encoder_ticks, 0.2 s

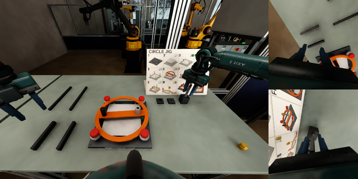R joints 105 51 -105 84 -79 88 -88, 517 -311 934, -1 2 -100, -87 -49 0, 31. L joints 95 83 -68 126 107 -112 98, 311 349 1018, 0 0 -100, 79 -61 0, 46. Torso joints 324. Base. Head 0 38. Camera 116 0 1265, 79 0 -61, 0 -100 0
3244,2627,856,3007,1148,3050,1052,31,3130,2992,1275,3477,3267,778,3167,46,324,0,0,2048,2049,2480

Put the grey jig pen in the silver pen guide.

3244,2627,856,3007,1148,3050,1052,0,3130,2992,1275,3477,3267,778,3167,46,324,0,0,2048,2049,2480
